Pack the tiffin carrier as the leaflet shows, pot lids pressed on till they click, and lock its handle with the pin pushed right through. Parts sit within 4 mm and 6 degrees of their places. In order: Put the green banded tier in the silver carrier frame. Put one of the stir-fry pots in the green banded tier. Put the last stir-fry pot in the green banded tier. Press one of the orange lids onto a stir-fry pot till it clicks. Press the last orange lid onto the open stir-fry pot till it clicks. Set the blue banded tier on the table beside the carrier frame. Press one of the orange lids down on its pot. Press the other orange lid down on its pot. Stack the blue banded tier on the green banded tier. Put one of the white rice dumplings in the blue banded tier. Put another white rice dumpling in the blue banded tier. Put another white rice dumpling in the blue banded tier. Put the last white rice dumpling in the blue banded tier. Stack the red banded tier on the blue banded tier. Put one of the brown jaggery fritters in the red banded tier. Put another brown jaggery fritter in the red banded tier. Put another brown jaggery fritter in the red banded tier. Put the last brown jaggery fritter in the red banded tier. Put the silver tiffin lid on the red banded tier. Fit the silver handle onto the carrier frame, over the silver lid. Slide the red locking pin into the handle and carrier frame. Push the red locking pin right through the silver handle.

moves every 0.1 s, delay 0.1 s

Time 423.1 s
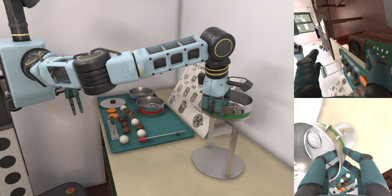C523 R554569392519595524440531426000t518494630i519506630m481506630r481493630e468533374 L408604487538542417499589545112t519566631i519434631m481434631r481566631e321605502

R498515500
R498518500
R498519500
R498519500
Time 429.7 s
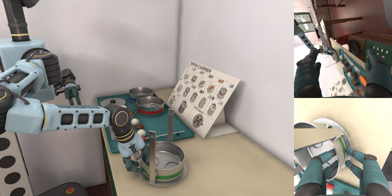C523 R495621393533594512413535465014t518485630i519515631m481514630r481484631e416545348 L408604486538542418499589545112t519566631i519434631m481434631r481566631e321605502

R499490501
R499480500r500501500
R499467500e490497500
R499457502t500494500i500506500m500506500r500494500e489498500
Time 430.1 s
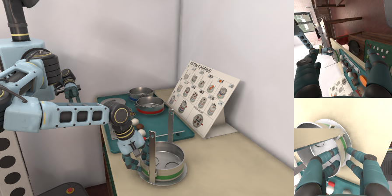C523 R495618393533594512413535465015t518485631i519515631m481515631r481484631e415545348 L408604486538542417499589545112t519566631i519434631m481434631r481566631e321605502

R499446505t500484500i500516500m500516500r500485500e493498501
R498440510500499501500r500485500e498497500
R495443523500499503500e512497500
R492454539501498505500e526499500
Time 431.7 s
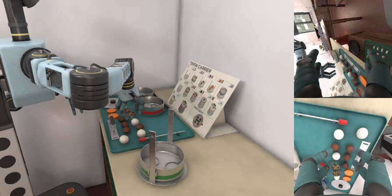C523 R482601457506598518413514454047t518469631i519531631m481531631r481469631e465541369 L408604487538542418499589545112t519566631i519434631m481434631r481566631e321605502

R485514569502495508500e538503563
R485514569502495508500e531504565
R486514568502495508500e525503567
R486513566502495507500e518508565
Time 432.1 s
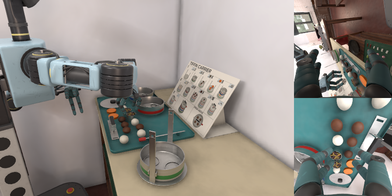C523 R477606479495598519414505449047t518469631i519531631m481531631r481469631e479542390 L408604487538542418499589545112t519566631i519434631m481434631r481566631e321605502

R488512559502496505500e512507558
R489510552502497504500e507508550 Le501500500
R492508541
R494505530
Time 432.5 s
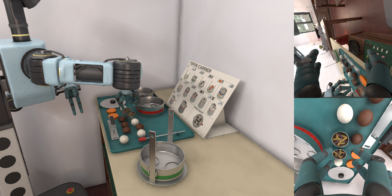C523 R473610498487597519417500445047t518469631i519531631m481531631r481469631e484544410 L408604487538542418499589545112t519566631i519434631m481434631r481566631e321605502

R496503518
R498501509
hold
hold
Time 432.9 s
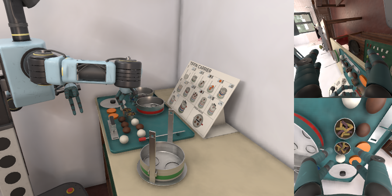C523 R472611504487597520417500444047t518469631i519531631m481531631r481469631e484546418 L408604487538542417499589545112t519566631i519434631m481434631r481566631e321605501

hold
hold
hold
R500500499
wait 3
R499510499
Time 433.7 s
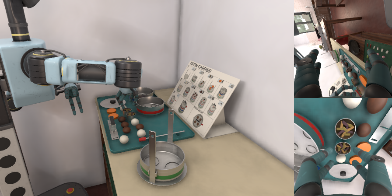C523 R472611504487597520417500445047t518469631i519531631m481531631r481469631e484546418 L408604487538542417499589545112t519566631i519434631m481434631r481566631e321605502

R499519499
R499526499
R500526499500501500500
R500521499
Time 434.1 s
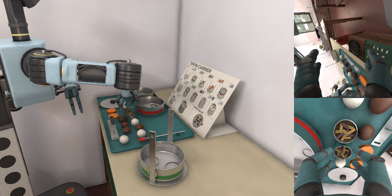C523 R472617504487597520417500445047t518469631i519531631m481531631r481469631e484548418 L408604487538542417499589545112t519566631i519434631m481434631r481566631e321605502

R499516499
R499509500500500500500
hold
hold
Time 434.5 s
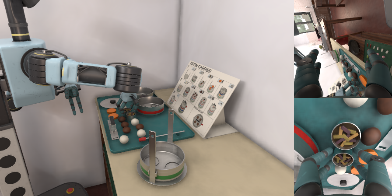C523 R472622504487597520416500445047t518469631i519531631m481531631r481469631e483551419 L408604487538542417499589545112t519566631i519434631m481434631r481566631e321605502

Rt500506500i500494500m500494500r500506500
Rt500502500i500497500m500497500r500503500
Rt500506499i500490498m500490498r500509498
Rt500505500i500494500m500495500r500505500
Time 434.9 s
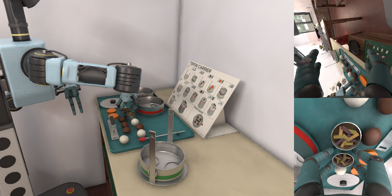C523 R472623504487597520416500445040t518472631i519528632m481528631r481472631e483551419 L408604487538542417499589545112t519566631i519434631m481434631r481566631e321605502

Rm500495500
Rt500501500i500497500m500497500
Rt500506498i500489497m500489497r500510497
Rt500508497i500485495m500485495r500514496
Rm500486496
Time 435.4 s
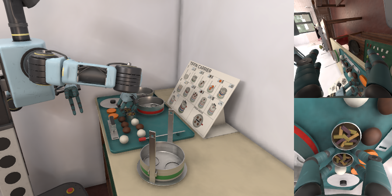C523 R472622504487597520416500445034t518474631i519525631m481525631r481475631e483551419 L408604487538542417499589545112t519566631i519434631m481434631r481566631e321605502

Ri500487496
hold
Rt500508498i500487496r500514496
Rm500487496
Ri500486496m500486496
Rr500515496
R499494499t500509498i500485495m500485495r500515495
R499486499r500516495
R499474500i500484495
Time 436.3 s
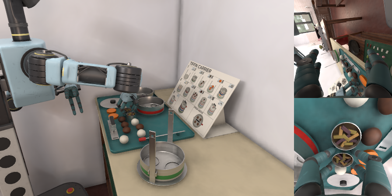C523 R472623504487597520416500445032t519475630i519523631m481523631r481476631e483551419 L408604487538542417499589545112t519566631i519434631m481434631r481566631e321605502

R499463500m500484495r500517495
R499452499t499509498
R499442498t499510497i500482494m500483494r500518494
R499436494500499500500r500519493
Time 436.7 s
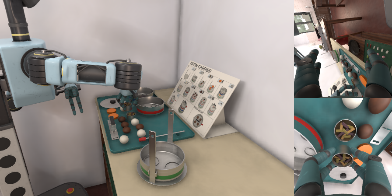C523 R472612504487597520416500445031t519476630i519523631m481523630r481476631e484547417 L408604487538542417499589545112t519566631i519434631m481434631r481566631e321605502

R500434487m500482494r500519494e500473486
R501440474500496500500
R503451459500494500500
R504467446499491500500
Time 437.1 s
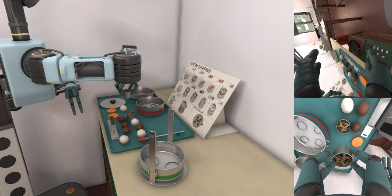C523 R473594501487597521417501445031t519476630i519523631m481523630r481476630e484539413 L408604487538542417499589545112t519566631i519434631m481434631r481566631e321604501

R505483437499490500500
R506498432499489501500
R506508431499489501500
R505514431499489501500
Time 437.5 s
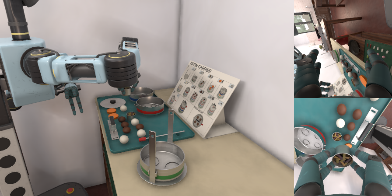C523 R475584482485597520423501436031t519476630i519523631m481523630r481476630e480537395 L408604487538542417499589545112t519566631i519434631m481434631r481566631e321604501

R505516431499489500500
R505517431499489500500
R505516431499489500500
R507516432499489500500e457504455
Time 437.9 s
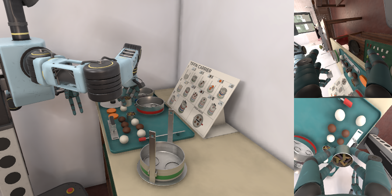C523 R477588459483597518431501427031t519476630i519523631m481523630r481476630e470539375 L408604487538542417499589545112t519566631i519434631m481434631r481566631e321604501

R510515432499489500500e458504461
R514514433498488500500e460503468
R519513434499489500500e464502474
R525510436499489500500e472500481
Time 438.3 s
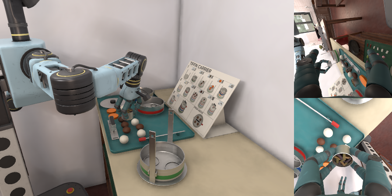C523 R480594437481597515441501419031t519476630i519523631m481523630r481476630e456540361 L408604487538542417499589545112t519566631i519434631m481434631r481566631e321605502

R532508439499489500500e481500488
R538507444499489500500e491500494
R542509449499491499500e501500500
R540514457499493499500e507500504
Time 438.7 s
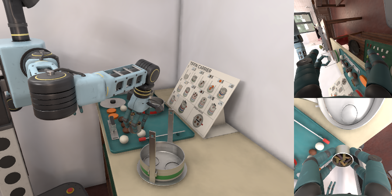C523 R490597418479597513451501413031t519476630i519523631m481523630r481476630e448540356 L408604486538542418499589545112t519566631i519434631m481434631r481566631e321605502

R533521466e509500505
R523526477e509501505
R513526486499499499500e507501504
R506520493e505501503
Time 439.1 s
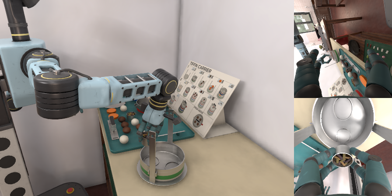C523 R502603406478597512456501410031t519476630i519523631m481523630r481476630e451540357 L408604487538542418499589545112t519566631i519434631m481434631r481566631e321605502

R502512497e502501501
hold
hold
hold
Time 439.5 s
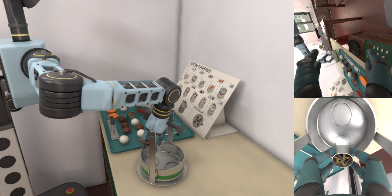C523 R504608404478597511457501410031t519476630i519523631m481523630r481476630e452541358 L408604487538542417499589545112t519566631i519434631m481434631r481566631e321605502

hold
R500506501499500499500
R500514501
R500521501499500499500
R500524501
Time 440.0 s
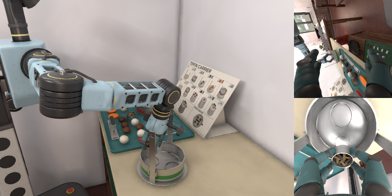C523 R504610404479597510457500410031t519476630i519523631m481523630r481476630e452541358 L408604487538542417499589545112t519566631i519434631m481434631r481566631e321605502

R499523501
R499520500
R499515500
R499510500t500507498i501486495m501487496r501514495
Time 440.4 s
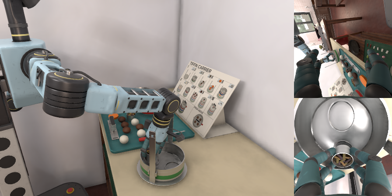C523 R504618404479597510457500410031t519476630i519523631m481523630r481476630e454541360 L408604487538542418499589545112t519566631i519434631m481434631r481566631e321605502

Rt500502500i500495499m500495499r500505499
R499502500t500499500i500501500m500501500r500499500
Rt500497500i500503500m500503500r500497500
Rt500496500i500504500m500504500r500496500
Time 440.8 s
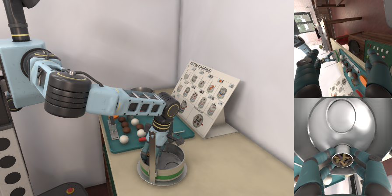C523 R504621404479597510457500410033t519475630i519524631m481524631r481475631e455541360 L408604487538542417499589545112t519566631i519434631m481434631r481566631e321605502

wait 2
Ri500503500m500503500
Rt500499500i500503500r500499500
Rr500499500
hold
Rr500499500
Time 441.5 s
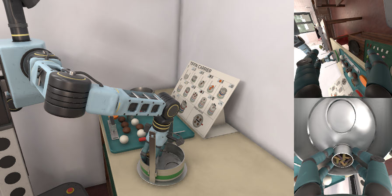C523 R504621404479597510457500410044t519470630i519530631m481530631r481470631e455541360 L408604487538542417499589545112t519566631i519434631m481434631r481566631e321605502

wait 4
R498499501
hold
hold
hold
R499489501
R499479501
R498465504
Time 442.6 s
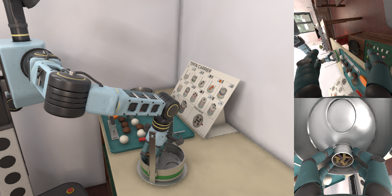C523 R504620404479597510457500410044t519470630i519530631m481530631r481470631e454541360 L408604487538542417499589545112t519566631i519434631m481434631r481566631e321605502

R497456508t500493500i500507500m500507500r500493500
R494449517500502500500t500491500i500509500m500509500r500491500
R491446528499506500500i500508500
R488452543499514498500
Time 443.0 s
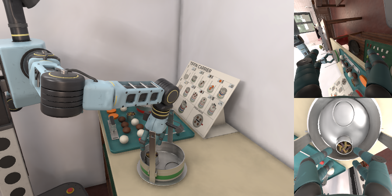C523 R504608406480597510456500410053t519465630i519534631m481534631r481466631e452540359 L408604487538542417499589545112t519566631i519434631m481434631r481566631e321605502

R484463554498522497500
R482478563497529497500
R480490567497532497500
R480499570496533497500
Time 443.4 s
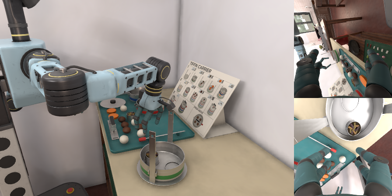C523 R500594422486598511439500421061t519461630i519538631m481538631r481462631e455540360 L408604487538542417499589545112t519566631i519434631m481434631r481566631e321605502

R480503571496533497500
R479505571496533497500e538500538 Le500499500
R479505571496533497500
R480505571496534497500
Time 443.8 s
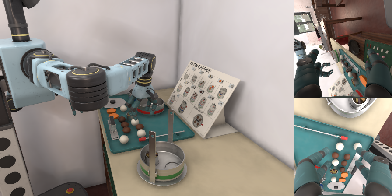C523 R494595445493599510414499449061t519461630i519538631m481539631r481461631e466541370 L408604487538542418499589545112t519566631i519434631m481434631r481566631e321605502

R480505571496534498500
R480507571496534498500
R480508570495533499500
R480512568495531499500
